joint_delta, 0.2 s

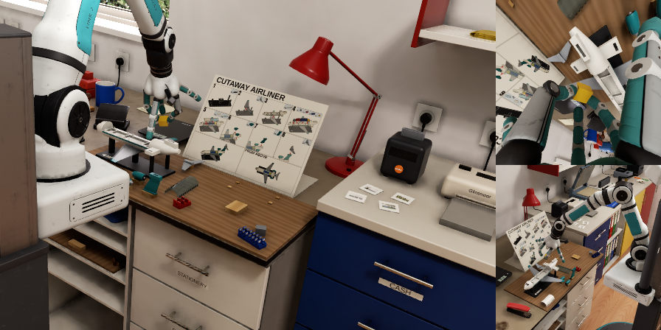R joints -23 20 113 0 28 -74, 583 222 186, 31 14 -94, -12 99 10, 31, tips 0 -17 146, 112 -36 130, 13 20 150, -17 24 146, -112 -37 129. Torso joints 620. Base. Camera -449 -786 661, 77 51 -39, 60 -79 13

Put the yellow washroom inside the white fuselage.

R487511468507563374485t500503500i502499498m498496499r500500500l500500500 B500500500
